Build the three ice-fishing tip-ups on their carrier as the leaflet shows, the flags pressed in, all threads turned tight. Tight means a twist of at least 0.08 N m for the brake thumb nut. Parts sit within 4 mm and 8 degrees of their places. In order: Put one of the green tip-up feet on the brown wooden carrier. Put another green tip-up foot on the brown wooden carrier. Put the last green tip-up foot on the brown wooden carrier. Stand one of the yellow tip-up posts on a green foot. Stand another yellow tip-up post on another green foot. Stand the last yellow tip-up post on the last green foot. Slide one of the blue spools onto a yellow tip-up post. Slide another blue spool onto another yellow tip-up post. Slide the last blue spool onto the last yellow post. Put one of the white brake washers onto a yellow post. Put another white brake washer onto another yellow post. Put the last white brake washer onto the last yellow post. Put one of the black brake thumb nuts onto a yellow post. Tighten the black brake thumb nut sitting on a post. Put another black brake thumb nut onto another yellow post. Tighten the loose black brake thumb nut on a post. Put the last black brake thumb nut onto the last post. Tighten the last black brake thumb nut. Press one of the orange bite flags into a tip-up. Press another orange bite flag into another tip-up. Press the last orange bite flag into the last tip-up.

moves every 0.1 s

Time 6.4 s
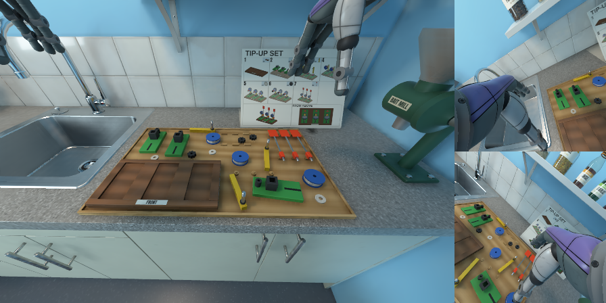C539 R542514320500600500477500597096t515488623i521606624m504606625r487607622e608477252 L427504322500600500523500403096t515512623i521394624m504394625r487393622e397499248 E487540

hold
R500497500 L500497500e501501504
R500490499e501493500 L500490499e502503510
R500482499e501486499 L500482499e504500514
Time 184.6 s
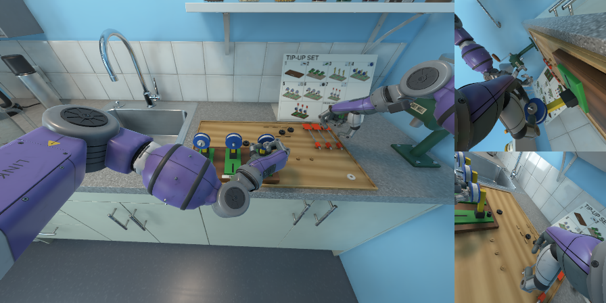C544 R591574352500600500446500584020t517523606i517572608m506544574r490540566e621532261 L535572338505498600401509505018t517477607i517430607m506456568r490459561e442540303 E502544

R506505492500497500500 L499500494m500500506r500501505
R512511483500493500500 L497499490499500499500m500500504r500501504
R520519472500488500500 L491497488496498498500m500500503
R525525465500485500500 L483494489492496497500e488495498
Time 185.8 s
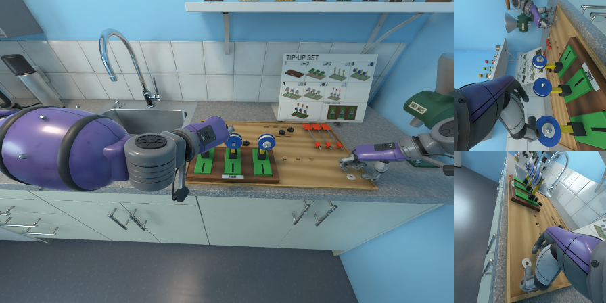C544 R609598328500600500416500554020t517523606i517572608m506544574r490540566e627537246 L494564337484556582409525466020t516478607i517429607m506457574r490460566e405526287 E502544

L446498509478489490500e461485459
L446501509478490491500e467490459
R500500501 L447501509478490491500e472490461
L446504508478490491500
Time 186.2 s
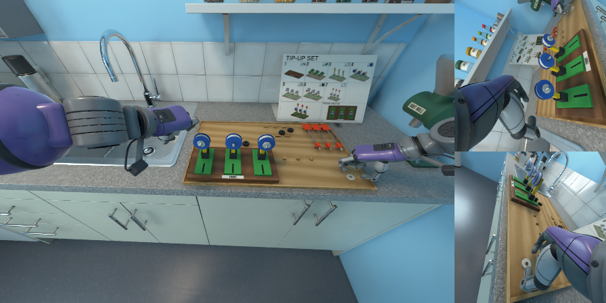C544 R609599328500600500416500554020t517523606i517572608m506544574r490540566e627537246 L467566341484583553421521442020t516478607i517429607m506457574r490460566e391522269 E502544

L445505507478490490500
L447507507478491490500
L446509507477490490500
L447510506478491491500
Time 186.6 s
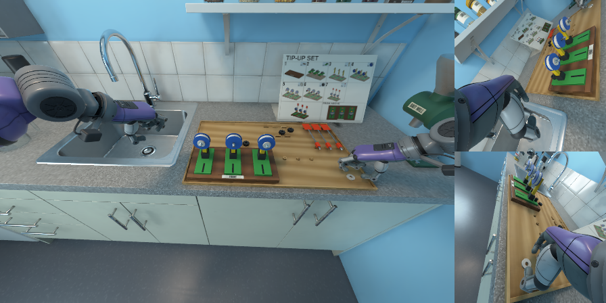C544 R609598328500600500416500554020t517523606i517572608m506544574r490540566e627537246 L447569342490596526431513428020t516478607i517429607m506457574r490460566e385522258 E502544

L449511505480492492500
L454512504483493493500
L465510503488495495500
L479506501
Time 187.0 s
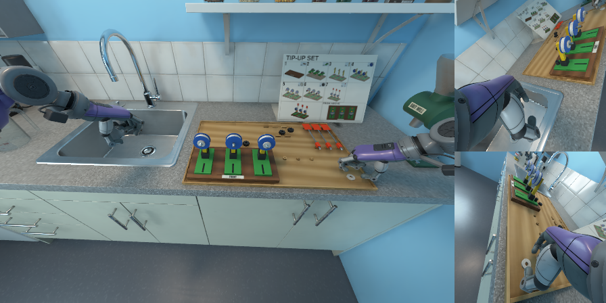C544 R609598328500600500416500554020t517523606i517572608m506544574r490540566e627537246 L428574343500600501440501420020t516478607i517429607m506457574r490460566e384524256 E502544

L491503500498500500500
hold
hold
L500500500
R500501500
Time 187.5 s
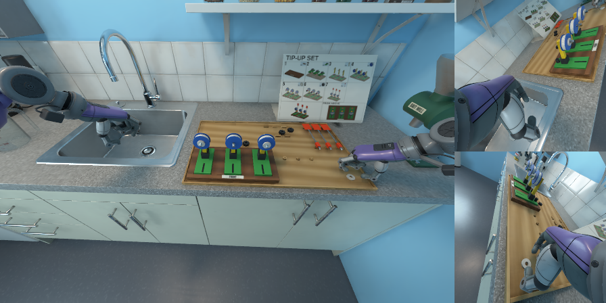C544 R609598328500600500416500555020t517523606i517572608m506544574r490540566e627537246 L426574343500600500440499420020t516478607i517429607m506457574r490460566e384524256 E502544

R501506501
R501510503
R501511503
R501510501
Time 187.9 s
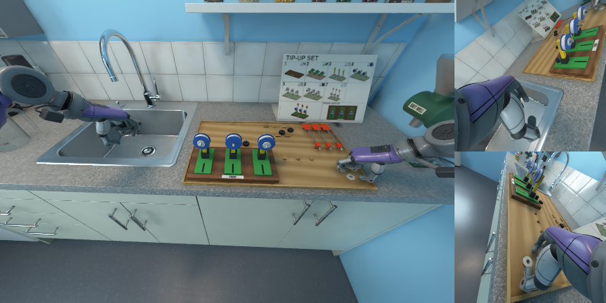C544 R609602329500600500416500554020t517523606i517572608m506544574r490540566e627538247 L426574343500600500440499420020t516478607i517429607m506457574r490460566e384524256 E502544

hold
R500502500
hold
hold
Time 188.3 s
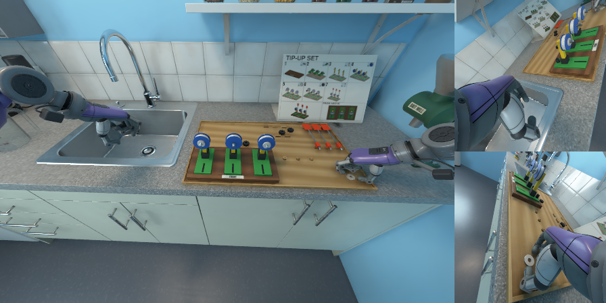C544 R609603329500600500416500555020t517523606i517572608m506544574r490540566e626539248 L426574343500600500440499420020t516478607i517429607m506457574r490460566e384524256 E502544

hold
hold
Rt500502501i501497500
R500501500t500504500i501495500
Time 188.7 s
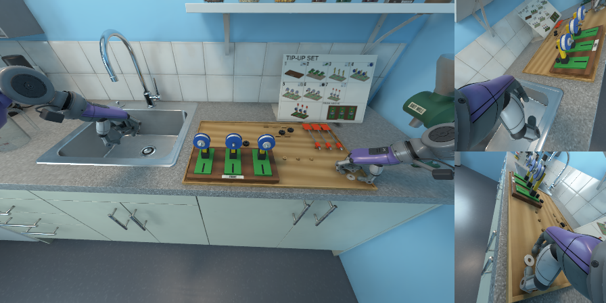C544 R609603329500600500416500555020t517523606i517571608m506544574r490540566e626539247 L426574343500600500440499420020t516478607i517429607m506457574r490460566e384524256 E502544

Rt500504500
Rt500503500i500495500
Rt500502500i500495500
Rt500502500i500495500
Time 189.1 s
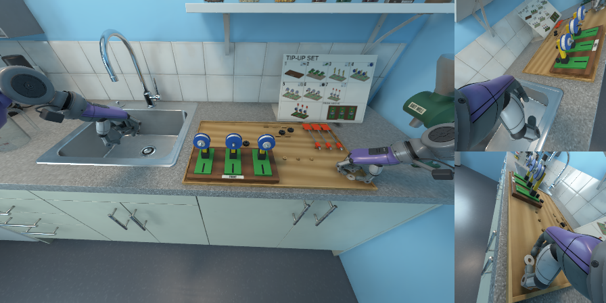C544 R609603329500600500416500555012t517527606i517565608m506544574r490540566e626539248 L426574343500600500440499420020t516478607i517429607m506457574r490460566e384524256 E502544

Rt500502500i500495500
Rt500503500i500495500
Rt500500499i500499500
Rt500502498i500498498m500500498r500500498
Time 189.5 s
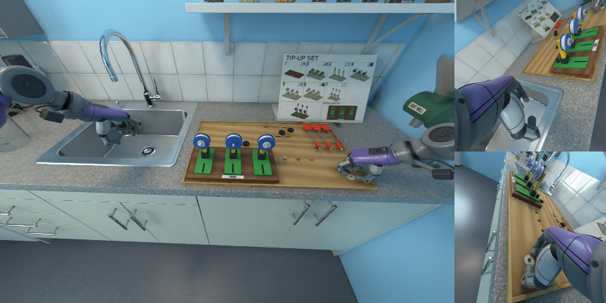C544 R609603329500600500416500555010t517528607i518562608m506544574r490540566e627539248 L426574343500600500440499420020t516478607i517429607m506457574r490460566e384524256 E502544

Rt501503498i501497498m500500497r500500497
Rt501504499i501496498m500500497r500500497
R500501500t500503499m500500497r500500497
Rm500500497r500500497
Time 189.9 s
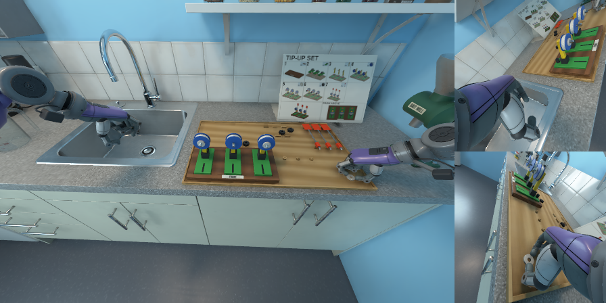C544 R609603329500600500416500555009t518529606i518563607m506544571r490540563e626539248 L426574343500600500440499420020t516478607i517429607m506457574r490460566e384524256 E502544

Rm500500497r500500497
hold
Rm500500497r500501498
hold
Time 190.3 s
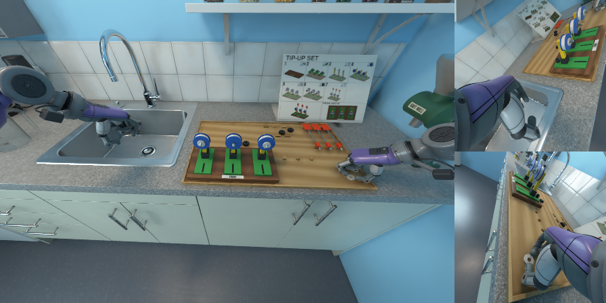C544 R609603329500600500416500555009t518530606i518563607m506544567r490541559e626539248 L426574343500600500440499420020t516478607i517429607m506457574r490460566e384524256 E502544

hold
R499496500m500501499r500501499
R498490500501499499500
R494483499505498499500
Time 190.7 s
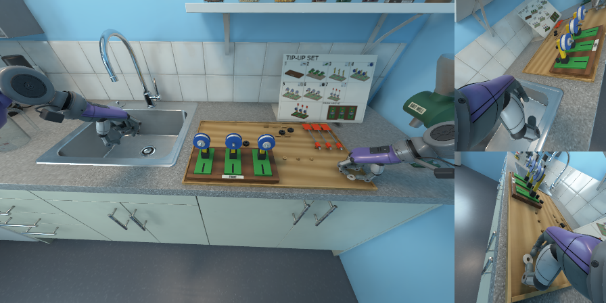C544 R609601329501600500416500554009t518530606i518563607m506545565r490542558e627538247 L426574343500600500440499420020t516478607i517429607m506457574r490460566e384524256 E502544

R488479499509497498500
R477478499513496497500
R466481499516495496500
R456484499519494495500
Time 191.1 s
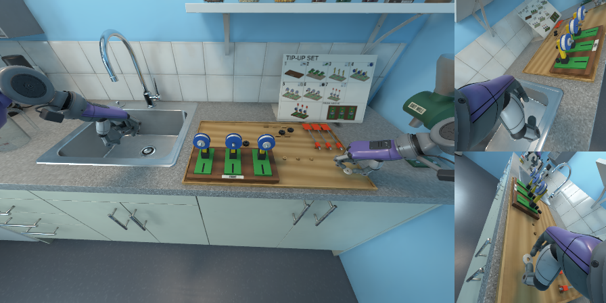C544 R602594329504599515413496550009t518530606i518563607m506545565r490542558e629535239 L426574343500600500440499420020t516478607i517429607m506457574r490460566e384524256 E502544

R451486498521493495500
R448488498522493495500
R448490498521494496500
R450491497520494496500
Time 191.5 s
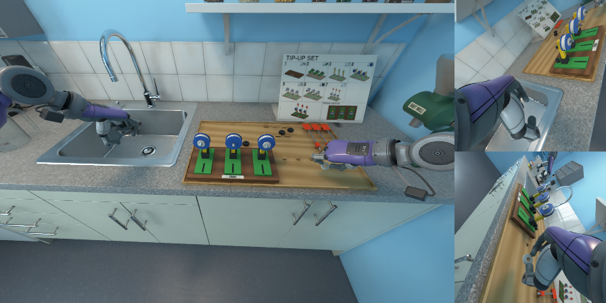C544 R579587330509587548408489538009t518530606i518563607m506545565r490542558e630534235 L426574343500600500440499420020t516478607i517429607m506457574r490460566e384524256 E502544

R454492498519494496500
R459493498517495497500
R461493498517496497500
R457493498518496496500
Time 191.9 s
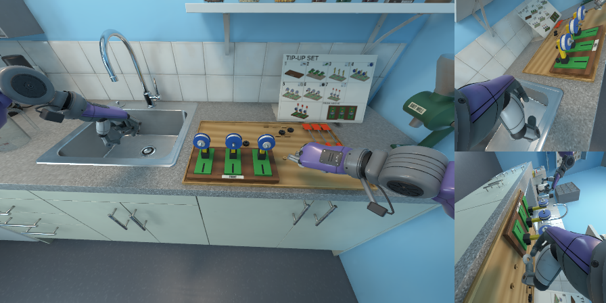C544 R560583329509571570405485527009t518530606i518563607m506545565r490542558e629537238 L426574343500600500440499420020t516478607i517429607m506457574r490460566e384524256 E502544

R455493498519496496500
R453492498521496496500
R451491498522496495500
R448490498523496495500
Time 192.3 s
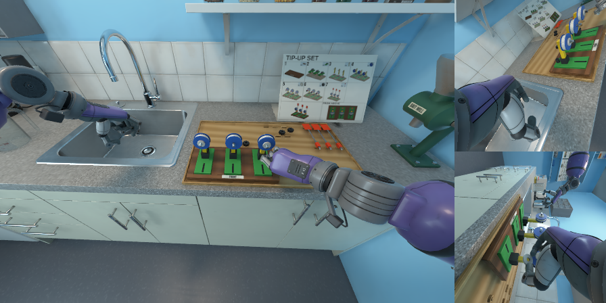C544 R539579329508547588403485517009t518530606i518563607m506545565r490542558e624552247 L426574343500600500440499420020t516478607i517429607m506457574r490460566e384524256 E502544

R448490499523497495500
R451492501522498495500
R454493503521498495500e464539521
R463494507517498496500
